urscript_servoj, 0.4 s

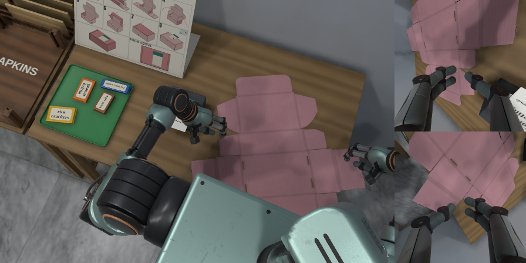R joints 9 8 88 34 -89 -72, 500 -188 129, 13 44 -89, 25 85 46, 16, tips 0 -17 145, 12 16 146, -12 16 146. L joints -8 21 103 51 -81 -67, 417 221 130, 18 -50 -85, -29 80 -53, 15, tips 0 17 146, 12 -15 146, -12 -15 146. Torso joints 865. Base. Camera -13 91 1279, 33 15 -93, 41 -91 0
servoj([0.1632, 0.1435, 1.5412, 0.5942, -1.5618, -1.2634]) # right
rq_move(223) # right
set_thumb([0.000, -0.017, 0.145]) # right
set_index([0.012, 0.016, 0.146]) # right
set_middle([-0.012, 0.016, 0.146]) # right
servoj([-0.1464, 0.3747, 1.8037, 0.8838, -1.4062, -1.1631]) # left
rq_move(224) # left
set_thumb([0.000, 0.017, 0.146]) # left
set_index([0.012, -0.015, 0.146]) # left
set_middle([-0.012, -0.015, 0.146]) # left
set_torso([0.865])
set_base([0.000, 0.000, 0.0000])

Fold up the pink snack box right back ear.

servoj([0.2103, 0.1053, 1.4472, 0.5567, -1.5258, -1.2907]) # right
set_index([0.012, 0.016, 0.147]) # right
set_middle([-0.012, 0.016, 0.147]) # right
servoj([-0.1037, 0.3240, 1.7319, 0.8434, -1.4053, -1.2027]) # left
rq_move(223) # left
set_index([0.012, -0.016, 0.146]) # left
set_middle([-0.012, -0.016, 0.146]) # left
set_base([0.000, 0.000, 0.0001])
